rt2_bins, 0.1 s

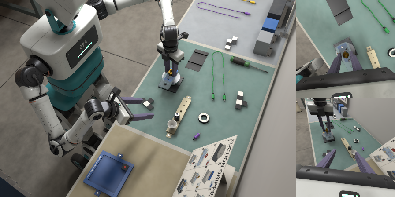R 487 -76 177, 37 68 -63, 88 -48 0, 80. L 457 219 88, 1 0 -100, 96 -26 1, 35. Base. Camera 906 -639 1243, -33 47 -82, 86 50 -6

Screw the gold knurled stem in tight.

0 128 128 128 128 128 128 96 128 128 127 128 128 128 186 128 128 128
